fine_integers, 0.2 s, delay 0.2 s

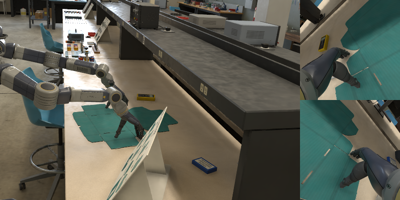R 678 -321 900, -12 -1 -99, 99 9 -12, 96, tips 15 -12 123, 21 106 124, 4 107 124, -13 107 122, -28 104 102. L 718 69 901, -13 -1 -99, -99 -9 13, 96, tips 15 12 123, 21 -106 124, 4 -107 124, -13 -107 122, -28 -104 102. Base. Camera 233 -1761 1623, 33 88 -33, 94 -33 7
67814,-32128,90033,-20633,-22563,1408,9600,1496,-1206,12306,2110,10568,12423,364,10721,12398,-1253,10672,12161,-2813,10438,10221,71823,6909,90073,22472,-20519,-1287,9600,1507,1204,12307,2107,-10569,12422,389,-10689,12406,-1251,-10688,12155,-2811,-10439,10221,0,0,0

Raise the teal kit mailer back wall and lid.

67259,-32681,90032,-20444,-22370,1724,9600,1492,-1200,12307,2113,10562,12425,393,10631,12533,-1256,10666,12164,-2815,10434,10224,71274,6446,89973,22318,-20352,-1580,9600,1507,1204,12307,2107,-10567,12423,401,-10621,12530,-1251,-10689,12155,-2811,-10437,10222,20,15,-1
